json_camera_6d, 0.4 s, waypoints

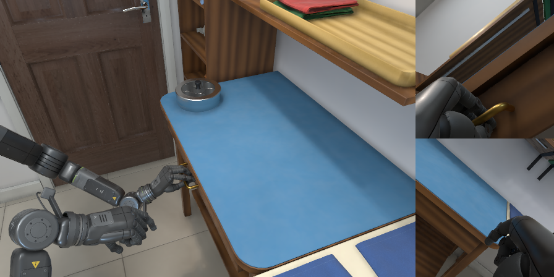R -161 221 731, 33 65 68, 84 -54 11, 49, tips 15 3 124, 15 91 125, 6 44 74, -10 41 66, -21 39 60. L -56 141 1124, 93 -2 38, -20 82 53, 0, tips 13 -47 122, 21 -50 125, 3 -45 123, -12 -48 120, -27 -48 108. Base. Camera 1470, -3 -79 -61
{"right": {"position": [-0.161, 0.221, 0.731], "rotation": [-0.440, -0.534, 0.722, 0.835, -0.539, 0.111], "gripper": 0.049, "thumb": [0.015, 0.003, 0.124], "index": [0.015, 0.091, 0.125], "middle": [0.006, 0.044, 0.074], "ring": [-0.010, 0.041, 0.066], "little": [-0.021, 0.039, 0.060]}, "left": {"position": [-0.056, 0.141, 1.124], "rotation": [0.321, 0.571, -0.756, -0.202, 0.821, 0.534], "gripper": 0.000, "thumb": [0.013, -0.047, 0.122], "index": [0.021, -0.050, 0.125], "middle": [0.003, -0.045, 0.123], "ring": [-0.012, -0.048, 0.120], "little": [-0.027, -0.048, 0.108]}, "base": [0.000, 0.000, 0.000]}

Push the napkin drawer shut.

{"right": {"position": [-0.161, 0.221, 0.731], "rotation": [-0.440, -0.535, 0.721, 0.835, -0.539, 0.110], "gripper": 0.048, "thumb": [0.015, 0.004, 0.124], "index": [0.015, 0.091, 0.125], "middle": [0.006, 0.044, 0.074], "ring": [-0.010, 0.041, 0.066], "little": [-0.021, 0.039, 0.059]}, "left": {"position": [-0.043, 0.139, 1.124], "rotation": [0.319, 0.571, -0.757, -0.206, 0.821, 0.533], "gripper": 0.000, "thumb": [0.020, -0.077, 0.104], "index": [0.019, -0.030, 0.115], "middle": [0.004, -0.040, 0.120], "ring": [-0.011, -0.048, 0.120], "little": [-0.027, -0.048, 0.109]}, "base": [0.000, 0.000, 0.000]}
